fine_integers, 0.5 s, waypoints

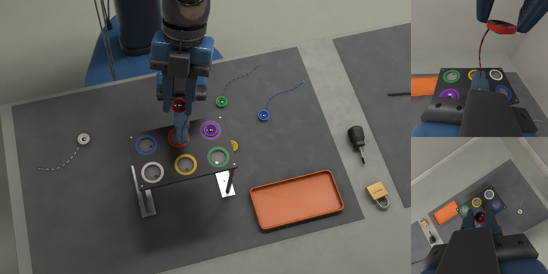R 652 -86 345, 45 -22 -87, -46 -89 0, 27. L 661 -83 225, 90 -29 -32, -31 -95 0, 0. Camera 1042 -199 1128, -37 16 -91, 33 94 3
65238,-8566,34510,28443,-6877,7626,2662,66141,-8310,22457,23853,-3762,17153,0

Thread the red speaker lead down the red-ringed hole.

65260,-8687,33824,28452,-6872,7642,0,66211,-8388,21679,23863,-3771,17153,0
